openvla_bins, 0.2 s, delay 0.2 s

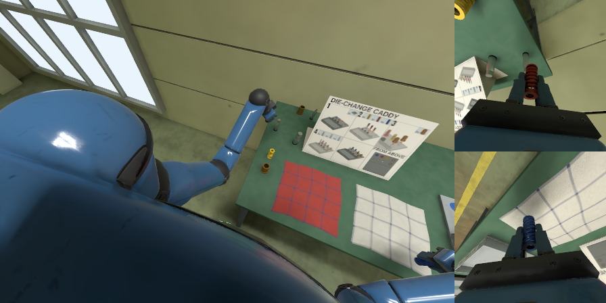R 687 371 554, 27 34 90, -56 -70 44, 25. L 211 -174 814, 41 10 91, -50 -80 32, 24. Base. Camera 760, 0 -54 -84

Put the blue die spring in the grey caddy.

128 128 128 128 128 128 0 128 128 128 128 128 128 1 142 80 145
